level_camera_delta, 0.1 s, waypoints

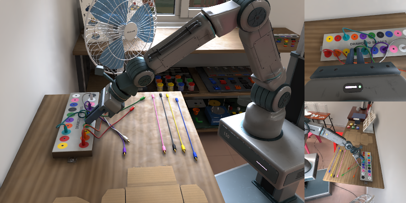R -185 496 743, -71 70 -6, -10 -1 99, 8. Camera 545, 1 50 87, 100 -2 0

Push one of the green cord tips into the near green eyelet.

R500516500501500497492
